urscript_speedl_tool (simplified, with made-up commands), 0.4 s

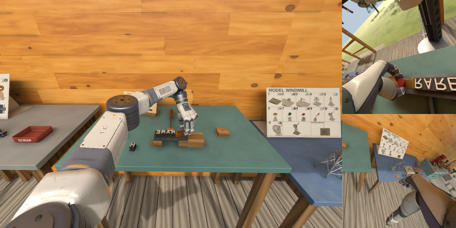R 475 151 135, 0 100 0, 67 0 74, 96, tips 15 -12 123, 21 106 124, 4 106 125, -13 107 122, -28 104 102. L 65 403 581, 0 100 0, -48 0 88, 21, tips 14 -28 124, 24 -65 125, 7 -64 126, -10 -43 56, -22 -42 51. Head 42 28. Camera 482, 0 47 88, 100 0 0

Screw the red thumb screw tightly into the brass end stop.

right: speedl(in_tool([0.000, 0.000, 0.000, 0.00, 0.00, 0.00]), a=5)
right: rq_move(0)
right: set_thumb([0.000, 0.000, 0.000])
right: set_index([0.000, 0.000, 0.000])
right: set_middle([0.000, 0.000, 0.000])
right: set_ring([0.000, 0.000, 0.000])
right: set_little([0.000, 0.000, 0.000])
left: speedl(in_tool([0.000, 0.001, -0.004, -0.01, 0.01, -1.97]), a=5)
left: rq_move(179)
left: set_thumb([0.000, 0.008, 0.000])
left: set_index([0.000, -0.007, 0.000])
left: set_middle([0.000, -0.012, 0.000])
left: set_ring([0.001, 0.003, 0.007])
left: set_little([0.000, 0.000, 0.000])
set_head([0.00, 0.00])
